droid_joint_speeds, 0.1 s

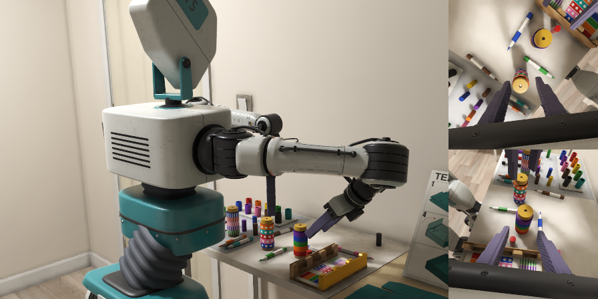R joints 90 69 -110 106 -49 49 103, 415 -183 100, 0 71 -71, 100 0 0, 58. L joints 94 10 -94 97 -87 86 -139, 395 -23 134, 0 0 -100, -72 -69 0, 51. Torso joints 319. Base. Camera -676 -1018 618, 65 73 -20, 74 -67 -4

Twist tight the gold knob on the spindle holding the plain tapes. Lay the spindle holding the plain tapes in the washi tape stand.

[0.00, 0.00, 0.00, 0.00, 0.00, 0.00, 0.00, 0.55, 0.06, -0.21, 0.06, -0.24, 0.08, 0.06, 0.63, 0.60, 0.000, 0.000, 0.000, 0.00]
